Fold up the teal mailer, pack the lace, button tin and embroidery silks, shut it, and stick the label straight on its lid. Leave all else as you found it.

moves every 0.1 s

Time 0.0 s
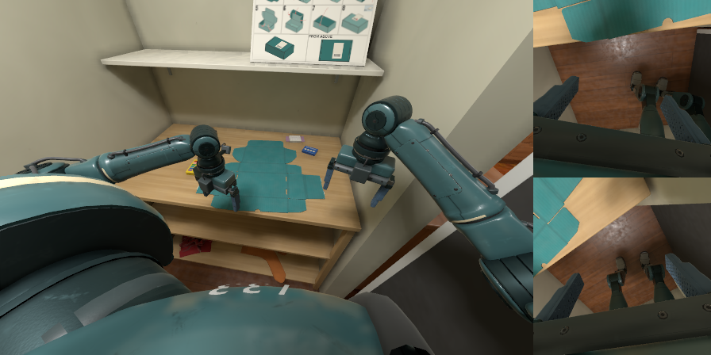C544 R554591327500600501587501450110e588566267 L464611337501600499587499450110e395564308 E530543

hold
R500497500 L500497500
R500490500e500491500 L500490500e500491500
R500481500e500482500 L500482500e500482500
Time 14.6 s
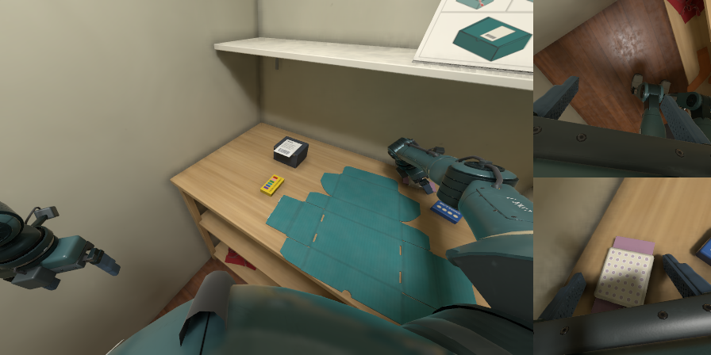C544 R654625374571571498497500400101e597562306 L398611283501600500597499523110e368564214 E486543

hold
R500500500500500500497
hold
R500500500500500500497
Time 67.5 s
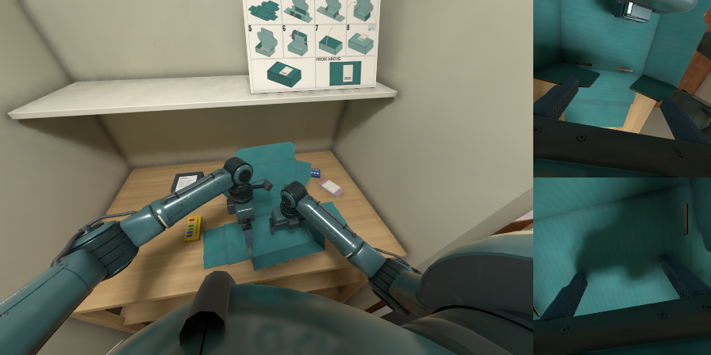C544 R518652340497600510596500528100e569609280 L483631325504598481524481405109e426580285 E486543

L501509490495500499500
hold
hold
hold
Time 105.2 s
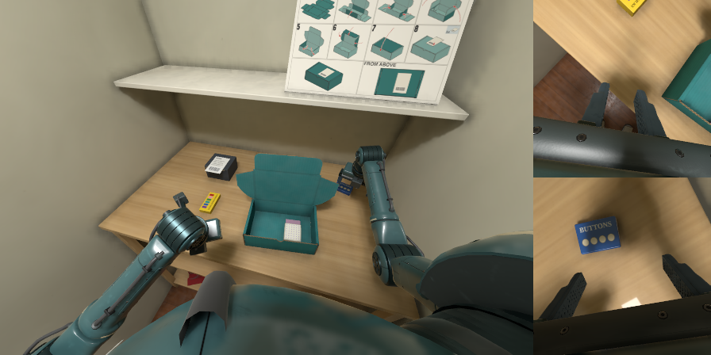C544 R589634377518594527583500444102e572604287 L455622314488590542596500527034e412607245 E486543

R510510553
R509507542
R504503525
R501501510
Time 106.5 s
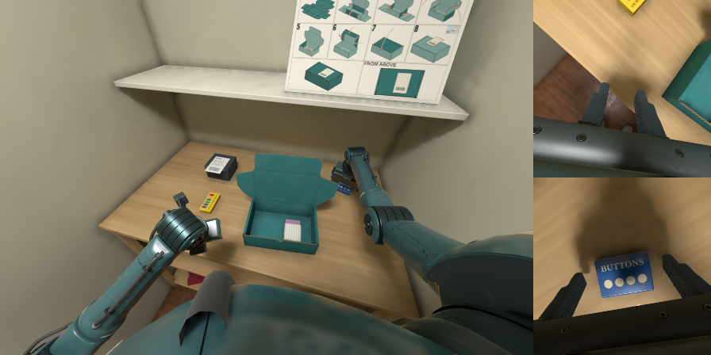C544 R591648393519594528583500444102e568590304 L455622314488590542596500527034e412607245 E486543

R500509500
R500502500
hold
R500500500500500500497
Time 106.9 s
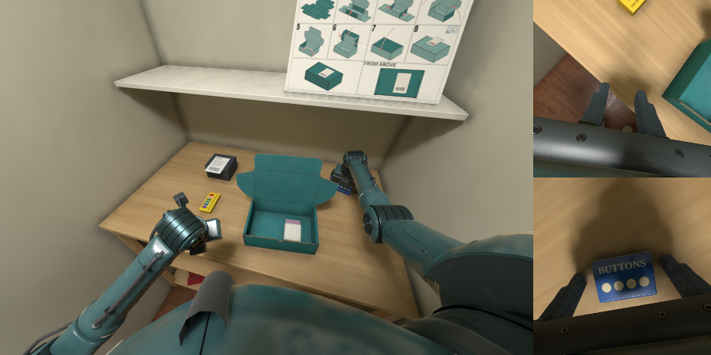C544 R591651393519594528583500444102e568590304 L455622314488590542596500527034e412607245 E486543

R500500500500500500496
hold
R500500500500500500497
hold
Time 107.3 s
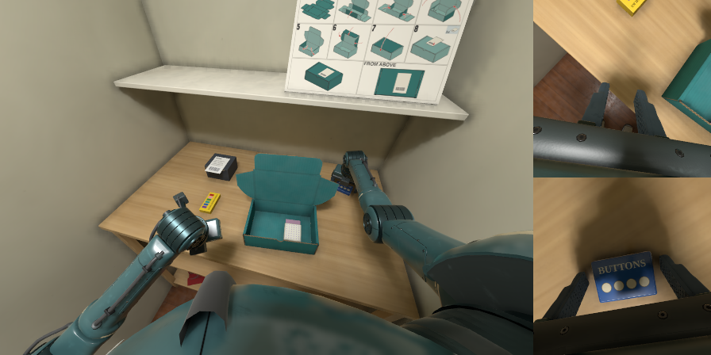C544 R591651393519594528583500444095e568590304 L454622314488590542596500527034e412607245 E486543

R500500500500500500497
hold
R500500500500500500497
hold
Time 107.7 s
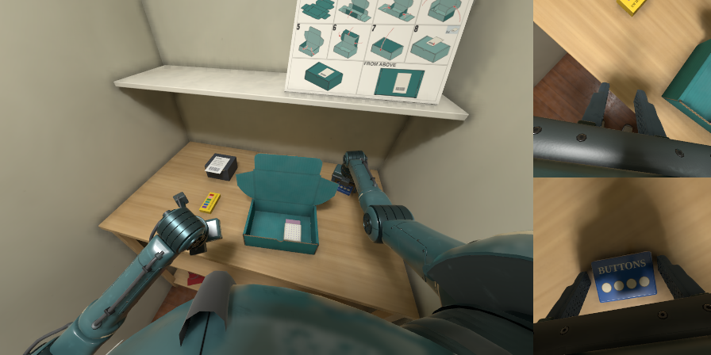C544 R591651393519594528583500444089e568590304 L454622314488590542596500527034e412607245 E486543

R500500500500500500497
hold
R500500500500500500497
hold
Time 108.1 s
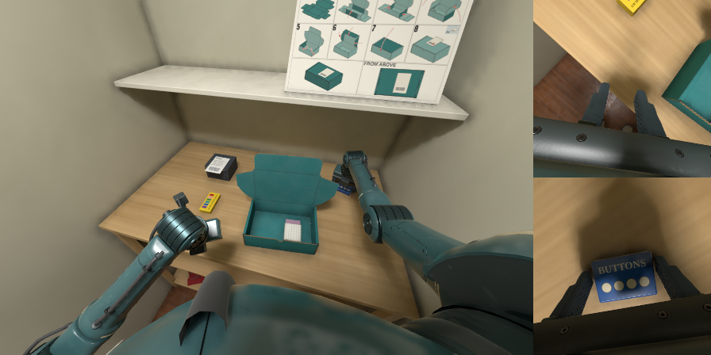C544 R591651393519594528583500444083e568590304 L454622314488590542596500527034e412607245 E486543

R500500500500500500497
hold
R500500500500500500497
hold
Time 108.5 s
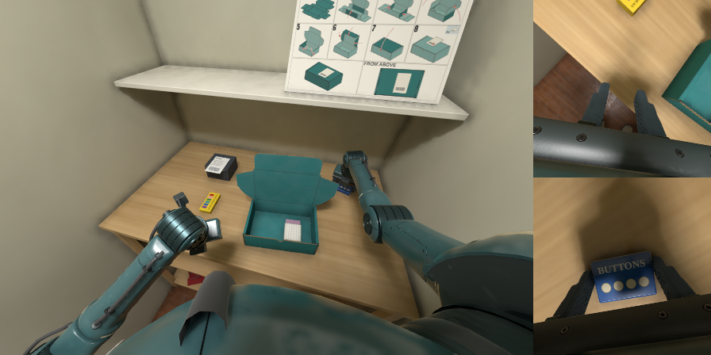C544 R591651393519594528583500444077e568590304 L454622314488590542596500527034e412607245 E486543

R500500500500500500497
hold
R500500500500500500497
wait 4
R501487499500501500500
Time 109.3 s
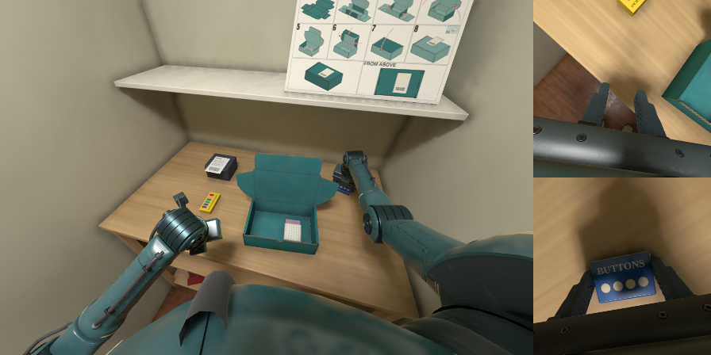C544 R591651393519594528583500444075e568590304 L454622314488590542596500527034e412607245 E486543

R501475497
R498469485
R493471470
R490473459
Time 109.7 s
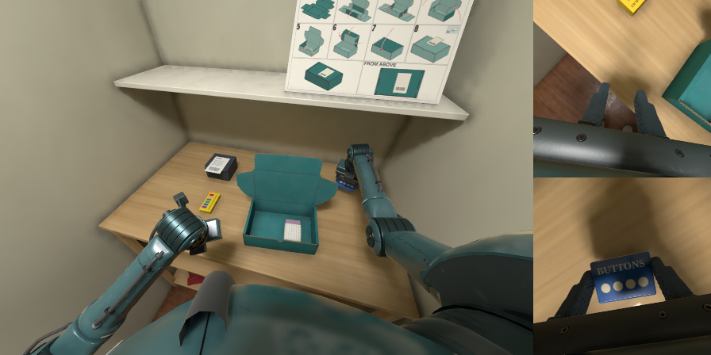C544 R589639387519594528582500443075e570597297 L454622314488590542596500527034e412607245 E486543

R489475453
R493480450502499501500
R499485450506496502500
R501487446508494503500
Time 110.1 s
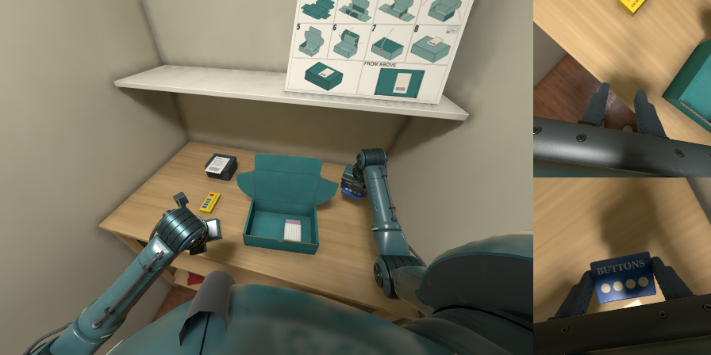C544 R586630367518593533584503446075e572608279 L455622314488590542596500527034e412607245 E486543

R497486441509493503500
R485486441508492502500
R473488444507491501500
R460492453505490500500
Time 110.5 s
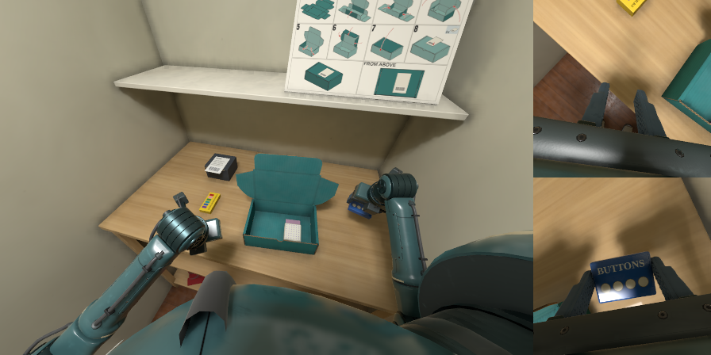C544 R580624343511588546590512457075e573615253 L454622314488590542596500527034e412607245 E486543

R450495462503490500500
R441497474501491499500
R436499485499492498500
R433500494497492498500
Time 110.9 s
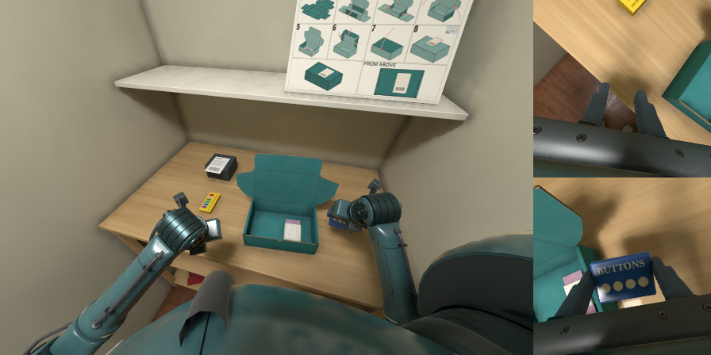C544 R557623331506587549595511470075e565617243 L454622314488590542596500527034e412607246 E486543

R433500501496493498500
R433500507495493498500
R434501511494494498500
R436501514493494498500
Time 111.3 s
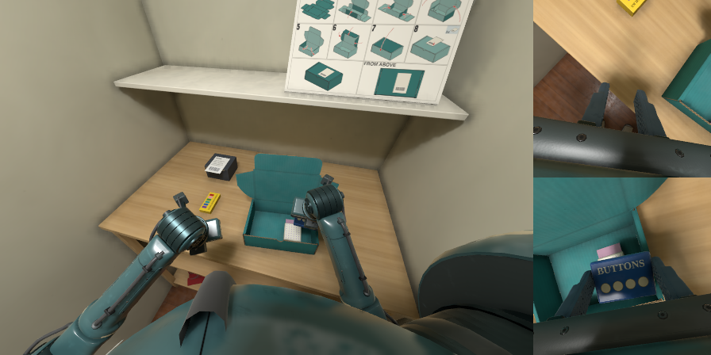C544 R528623333505590543597505478075e551618254 L455622314488590542596500527034e412607245 E486543

R438500517493494498500e465490539
R446499516494495498500e472488537
R457500514495496499500e478488531
R474500509496498500500
